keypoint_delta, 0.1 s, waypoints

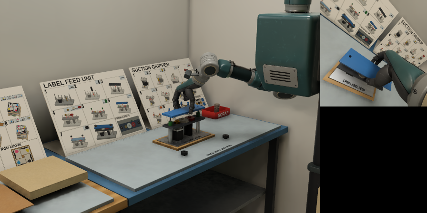R 96 456 1660, -1 100 2, -72 -2 70, 51, tips 16 13 125, 24 79 126, 6 79 125, -10 43 56, -22 42 51. Base. Camera 597, 0 26 97, 100 0 0

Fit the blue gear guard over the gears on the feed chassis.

R501501500492499505512502486t501520497i498490499m500488497r500500500l501500501 B500499500
